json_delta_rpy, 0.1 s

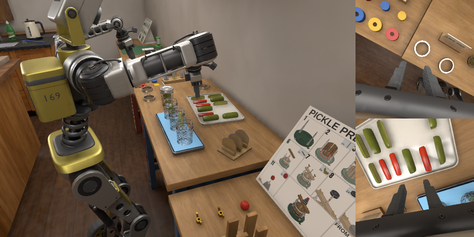R 517 -43 981, 20 9 -98, -47 -86 -18, 36. L 405 420 1062, 29 0 -96, 0 -100 0, 36. Base. Camera -88 -828 1413, 46 73 -50, 84 -55 -3

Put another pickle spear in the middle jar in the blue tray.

{"right": {"position": {"x": 6.1, "y": 4.3, "z": -15.0}, "rotation": {"roll": -5.1, "pitch": -2.7, "yaw": 1.8}}}
